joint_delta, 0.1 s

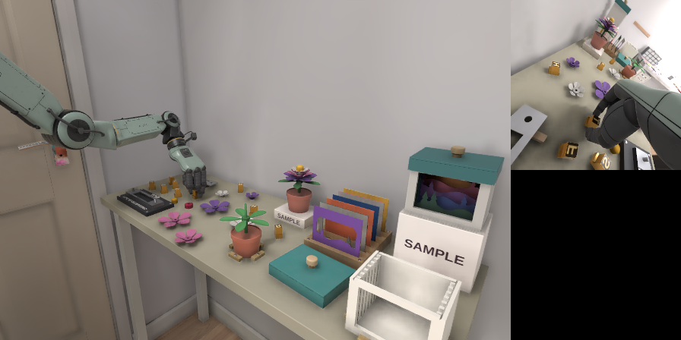R joints 12 36 55 -36 -100 102, 636 -242 26, 0 0 -100, -47 -89 0, 14, tips 19 33 148, 21 80 150, 8 52 90, -13 49 80. Torso joints 681. Base. Camera -236 -774 419, 90 32 -30, 33 -94 -1

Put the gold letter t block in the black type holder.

R500501496500503502501t500499500i500500500m500500500r500500501
